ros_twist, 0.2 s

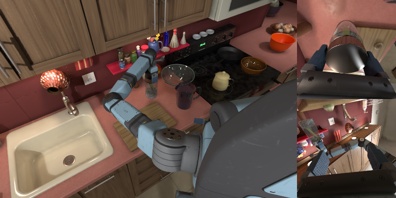R 412 176 125, 2 100 0, -100 2 -1, 94. L 687 502 234, 0 0 -100, -75 -66 0, 85. Camera -252 268 1036, 66 18 -72, 23 -97 -3

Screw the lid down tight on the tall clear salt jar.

right_twist: {linear: {x: 0.000, y: 0.000, z: 0.000}, angular: {x: 0.00, y: 0.00, z: 0.00}}
right_gripper: {position: 0.094}
left_twist: {linear: {x: 0.159, y: 0.130, z: -0.094}, angular: {x: 0.00, y: -0.02, z: 0.44}}
left_gripper: {position: 0.075}
